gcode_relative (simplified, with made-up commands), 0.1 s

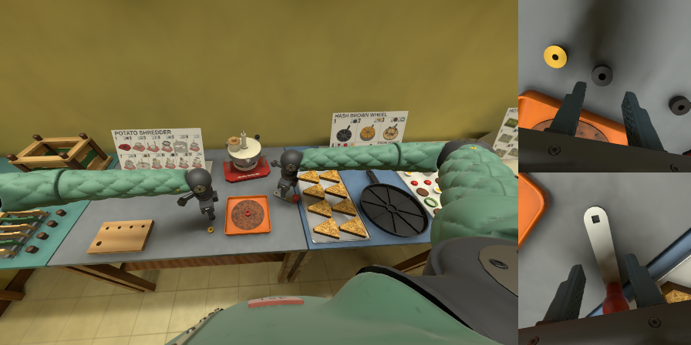R 584 -262 59, 0 0 -100, 71 -71 0, 45. L 565 91 63, 0 0 -100, 100 4 0, 40. Base. Head -14 47. Camera 140 -21 738, 65 -16 -74, -24 -97 0

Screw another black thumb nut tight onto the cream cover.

T2 G91 G1 X-0.4 Y1.0 Z-0.3
